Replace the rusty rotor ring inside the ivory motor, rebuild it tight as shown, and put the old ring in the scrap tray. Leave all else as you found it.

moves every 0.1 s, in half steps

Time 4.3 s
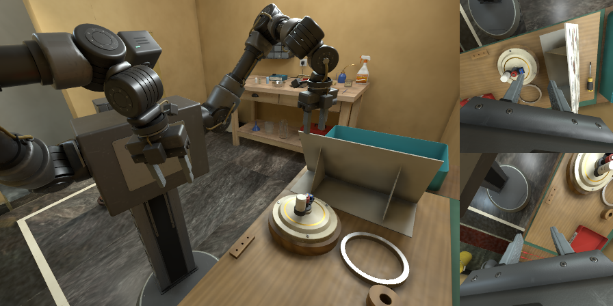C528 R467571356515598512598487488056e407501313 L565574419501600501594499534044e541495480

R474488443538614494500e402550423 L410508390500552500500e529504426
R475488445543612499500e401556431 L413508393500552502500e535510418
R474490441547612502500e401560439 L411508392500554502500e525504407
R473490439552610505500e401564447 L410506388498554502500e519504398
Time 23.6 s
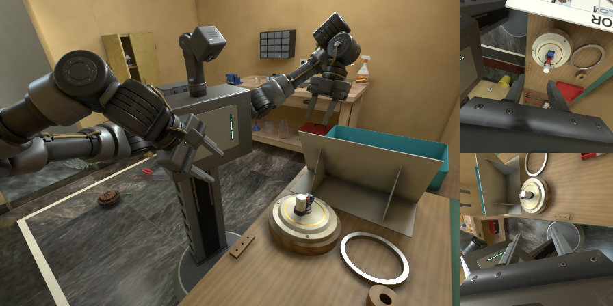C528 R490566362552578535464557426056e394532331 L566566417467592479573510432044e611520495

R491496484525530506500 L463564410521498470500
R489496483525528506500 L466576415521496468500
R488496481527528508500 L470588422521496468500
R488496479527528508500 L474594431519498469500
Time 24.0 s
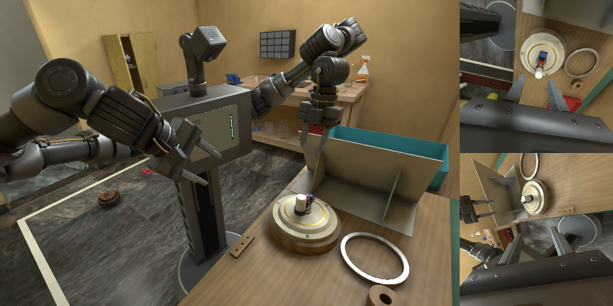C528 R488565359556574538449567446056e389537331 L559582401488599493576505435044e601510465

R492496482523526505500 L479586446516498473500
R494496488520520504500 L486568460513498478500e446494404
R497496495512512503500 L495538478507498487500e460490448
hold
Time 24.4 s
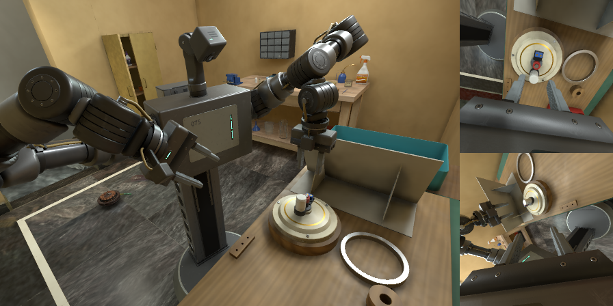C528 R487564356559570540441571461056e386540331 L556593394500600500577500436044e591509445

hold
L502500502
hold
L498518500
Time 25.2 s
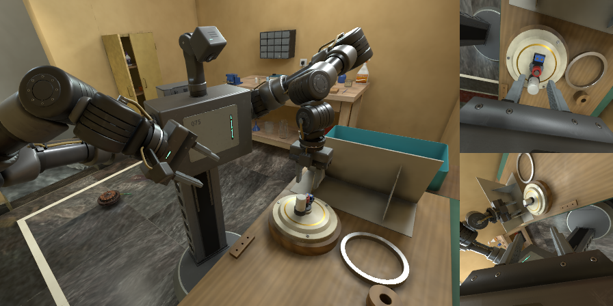C528 R487564356559571539441571461056e386540331 L556609394500600500577500436044e594517439

L502578500500498500500e512544472
L500558500e509534479
L500546502
L500534502
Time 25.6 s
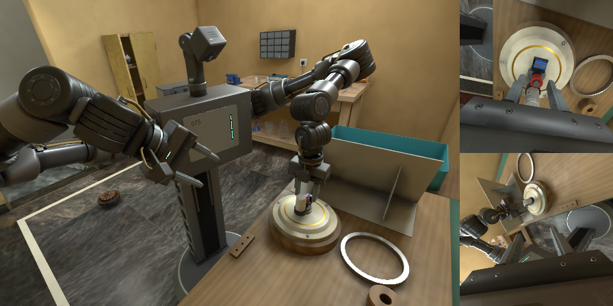C528 R487564356559571539441571461056e386540331 L557620394500600500577500437044e596525435

hold
hold
hold
L500500500500500500460
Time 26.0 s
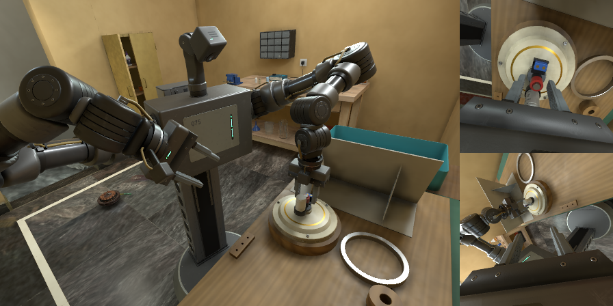C528 R487564356559571539441571461056e386540331 L557622394500600500577500437044e596526434

L500500500500500500460
L500500500500500500460
L500500500500500500472
hold
hold
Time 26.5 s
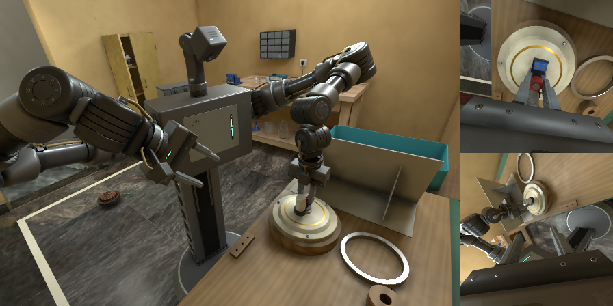C528 R487564356559571539441571461056e386540331 L557622394500600500577500437024e596527434

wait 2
L500492500
L500486500
L500480500
L500484502
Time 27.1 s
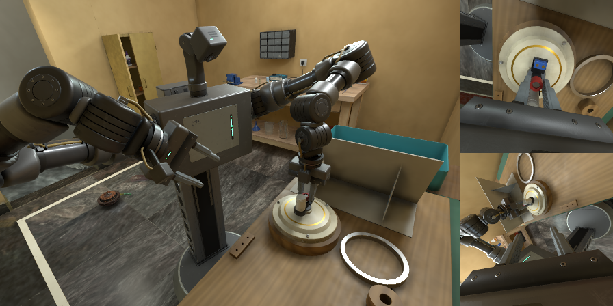C528 R487564356559571539441571461056e386540331 L557620394500600500577500437024e596525434

L500488500
hold
L500498500
hold
hold
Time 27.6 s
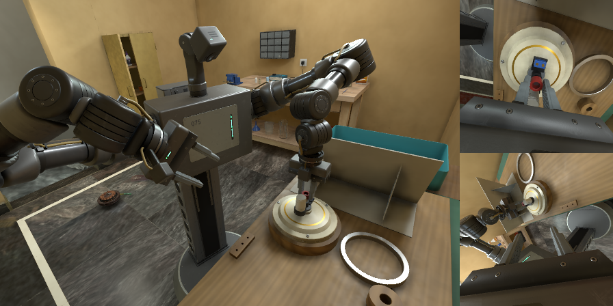C528 R487564356559571539441571461056e386540331 L557618394500600500577500437024e596524435

L500468500
L498442491
L492450451
L487484409e451494446
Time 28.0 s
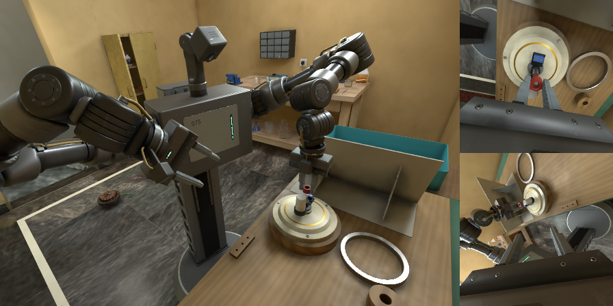C528 R487564357559571539441571461056e386540331 L556610391500600500577500437024e594520436

L484520378e437518416
L483540365e431536407
L482556369e429552406
L484570380e426562410
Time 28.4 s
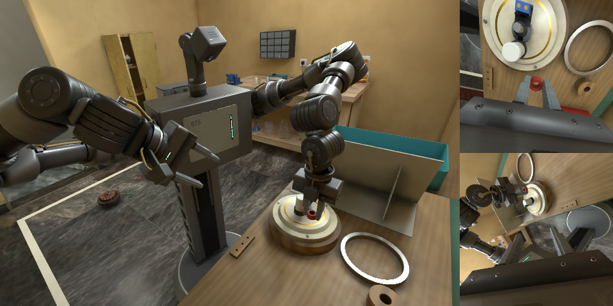C528 R487564356559571539441571461056e386540331 L553617367500600502577501437024e580526418

L487592401
L490612424
L496624454
L499622477
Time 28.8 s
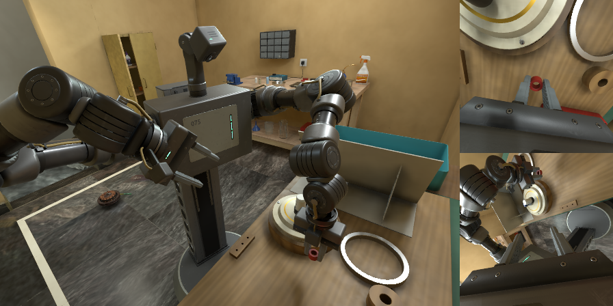C528 R487564356559571539441571461056e386540331 L550637351500600501577501437024e569542405

L499598494
L500566500
L500532500
L500512502498500500520
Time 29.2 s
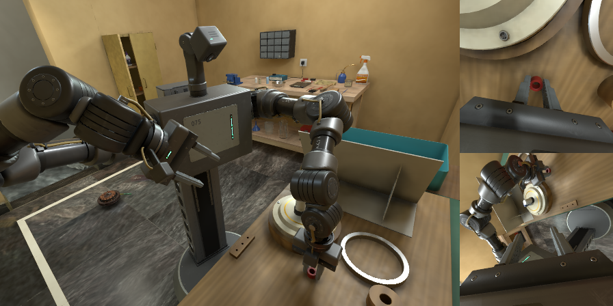C528 R487564356559571539441571461056e386540331 L550651350500600500577500437024e569553402

hold
hold
hold
hold
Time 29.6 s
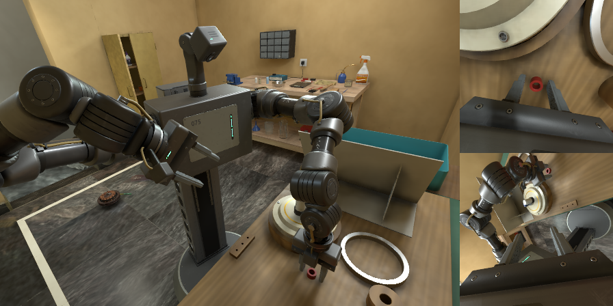C528 R487564356559571539441571461056e386540331 L550651350500600500577500437044e570553402

L500500500
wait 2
L500456500e497464505
L502410500500502500512e497430514
L503368503500514500500e497402524
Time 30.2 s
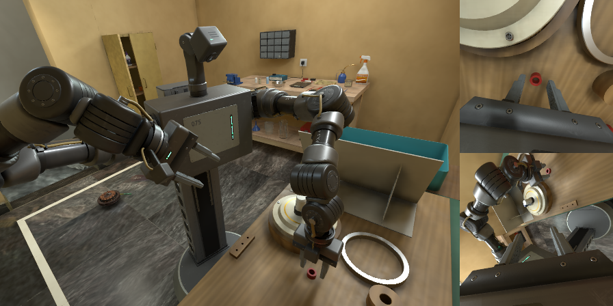C528 R487564356559571539441571461056e386540331 L551644350500600500577500437046e569547404

L506358512502528500500e497398532
L517352524500538500500e502388546
L531358538500540500500
L545368557500540500500
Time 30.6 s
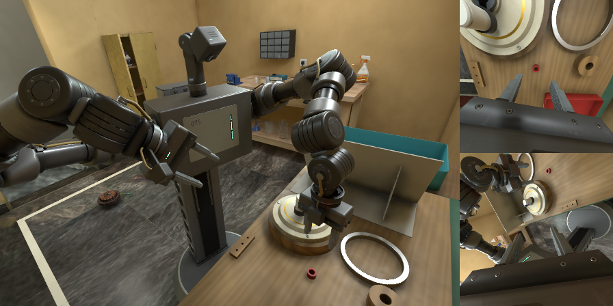C528 R487564356559570539441571461056e386540331 L554616354500600499561499421056e571526412

L556380572502540500500
L567394585502540500500
L575406595502538500500
L580416602502538500500e543432612
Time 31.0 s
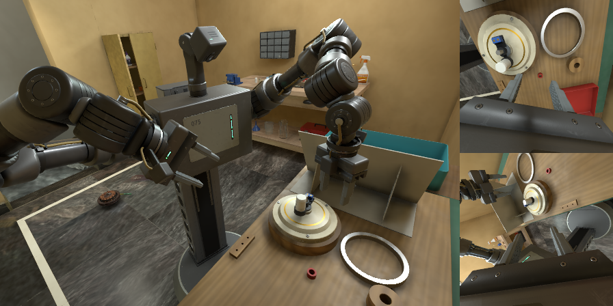C528 R487564356559570539441571461056e386540331 L566594369500600499538499408056e579510431

L584422603502540500500
L588430604502540500500
L595438605502540500500
L604454603502540498500
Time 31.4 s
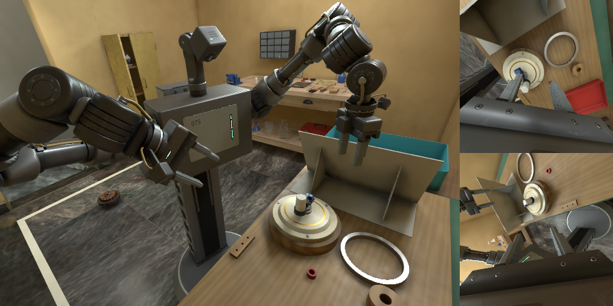C528 R487564356559571539441571461056e386540331 L583580389500600500512500401056e587500453

L610468602500540498500e537494599
L615482601500540500500
L619492598502538500500
L624500597502538498500
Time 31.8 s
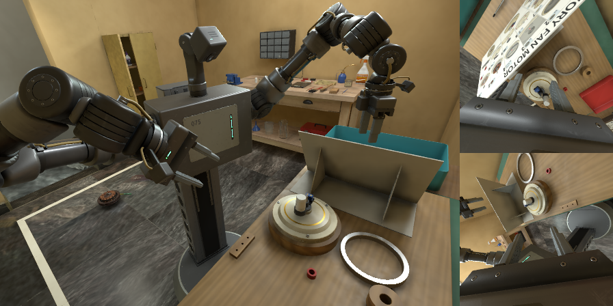C528 R487564357559571539441571461056e386540331 L605575408499600499485499401056e594499472

L623506593502540498500
L626522586500540498500
L629540576500540498500
L628564559502540498500
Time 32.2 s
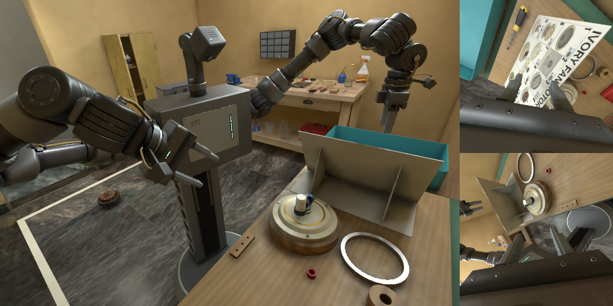C528 R487564356559570539441571461056e386540331 L629578425499600499460499408056e601506481

L623584546502540498500
L616600530502538498500
L610608520500536498500
L603616515500526498500
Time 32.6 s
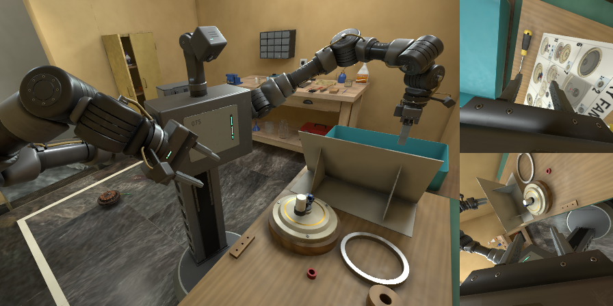C528 R487564356559571539441571461056e386540331 L652596431499600500437499422056e611521478

L595624515
L573636512501504496500e539602472
L549642509e536606485
L525626506e528592494
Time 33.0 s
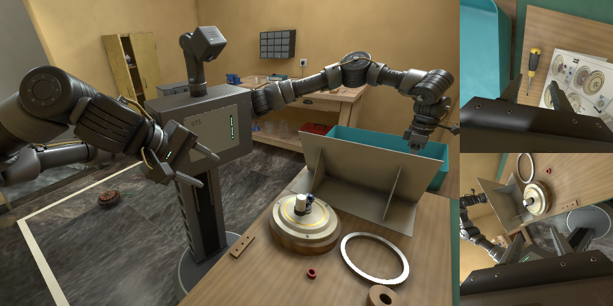C528 R487564356559571539441571461056e386540331 L666621433499600500433499426056e619540471

L511600505e518568500
L503558503
hold
L500502500
